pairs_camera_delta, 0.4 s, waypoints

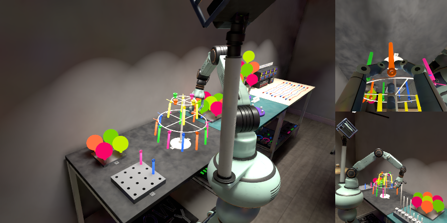R 192 -12 1524, -21 97 16, 43 24 -87, 42, tips 0 -13 146, 12 8 147, -52 30 147. Base. Camera 1579, 4 -91 -42

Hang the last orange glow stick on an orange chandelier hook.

position x=-2 y=+5 z=-1 rotation rx=+0.1 ry=-0.1 rz=-0.1 grip=-14 thumb thumb_x=+0 thumb_y=+4 thumb_z=-2 index index_x=-4 index_y=-5 index_z=-3 middle middle_x=+0 middle_y=+0 middle_z=+0 | base forward=-1 left=+0 turn_left=+0.0
